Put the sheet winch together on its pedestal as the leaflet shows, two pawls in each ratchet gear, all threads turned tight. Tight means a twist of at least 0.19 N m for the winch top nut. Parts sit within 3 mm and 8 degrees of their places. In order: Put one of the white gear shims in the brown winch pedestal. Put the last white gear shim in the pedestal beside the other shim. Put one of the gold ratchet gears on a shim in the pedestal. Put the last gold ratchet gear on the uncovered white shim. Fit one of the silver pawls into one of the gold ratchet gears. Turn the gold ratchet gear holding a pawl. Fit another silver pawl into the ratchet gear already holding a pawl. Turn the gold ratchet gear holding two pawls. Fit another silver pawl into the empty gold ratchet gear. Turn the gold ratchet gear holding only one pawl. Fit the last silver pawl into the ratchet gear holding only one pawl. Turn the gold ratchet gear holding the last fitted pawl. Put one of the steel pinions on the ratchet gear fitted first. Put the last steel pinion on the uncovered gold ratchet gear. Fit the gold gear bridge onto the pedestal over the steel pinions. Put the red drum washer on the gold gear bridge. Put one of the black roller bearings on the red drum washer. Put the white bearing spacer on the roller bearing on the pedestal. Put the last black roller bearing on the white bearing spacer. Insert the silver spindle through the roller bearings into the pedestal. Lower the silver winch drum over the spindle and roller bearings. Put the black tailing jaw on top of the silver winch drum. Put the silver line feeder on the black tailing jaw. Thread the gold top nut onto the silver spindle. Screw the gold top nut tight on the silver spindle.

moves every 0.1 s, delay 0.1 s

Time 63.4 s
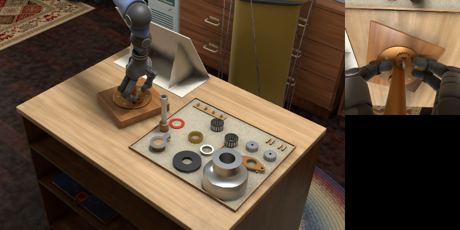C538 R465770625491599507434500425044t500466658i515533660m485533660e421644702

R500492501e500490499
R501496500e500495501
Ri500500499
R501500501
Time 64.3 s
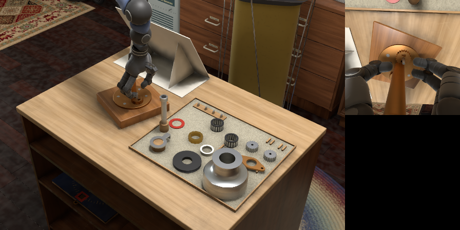C538 R465767625491599508434500425044t500466658i515533660m485533660e421641702

R501499500
hold
hold
R504498501500496500500t500505500i500496500m500496500
R508497502500489500500t500513500i500488500m500488500
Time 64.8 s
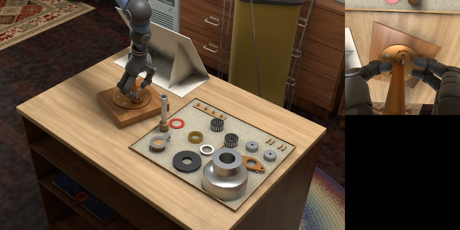C538 R465767624491599507435500424043t500467658i515532660m485532660e421641702

R514495502500480499500m500488500
R518495503500473499500t500509500i500488500m500488500
R521497504499468499500t500505500i500495500m500495500e500496500
R522501504500466498500t500496500i500499500m500499500e501496498
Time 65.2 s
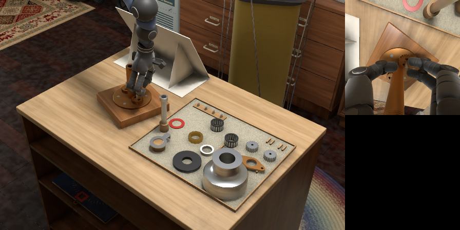C538 R472765625490599503468500405016t500480658i515519660m485519660e421640701

R522503503500466498500t500498499i500497499m500497499
R522504503500466498500t500501500i500498500m500498500
R522505504501466498500t500503499i500498499m500497499
R522505504501466499500t500507497i500495498m500495497e501499496
